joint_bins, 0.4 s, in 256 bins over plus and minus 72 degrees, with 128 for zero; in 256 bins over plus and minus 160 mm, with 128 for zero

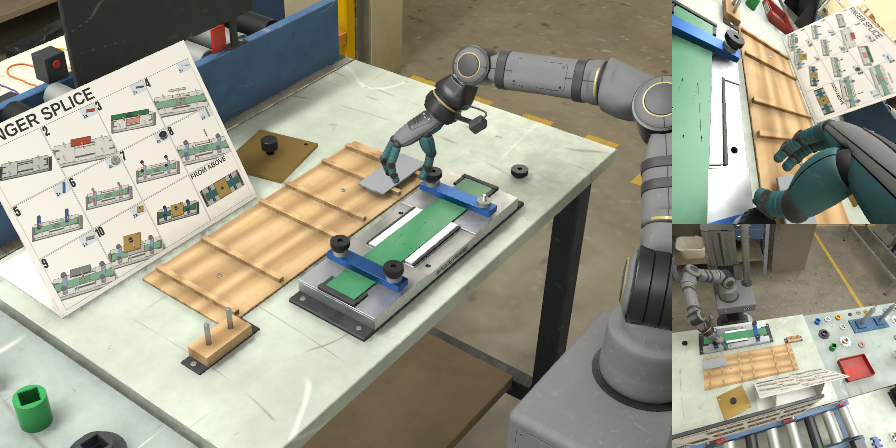R joints 69 54 77 83 -26 56 -47, 546 -91 68, 0 0 -100, 71 70 0, 33, tips 17 19 104, 20 65 106, 6 65 106. Torso joints 426. Base. Camera -256 1040 953, 53 -62 -58, -77 -64 -2

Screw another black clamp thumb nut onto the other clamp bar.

131 129 128 126 129 131 124 115 125 125 128 128 128 128 128 128 128 128 128 128 128
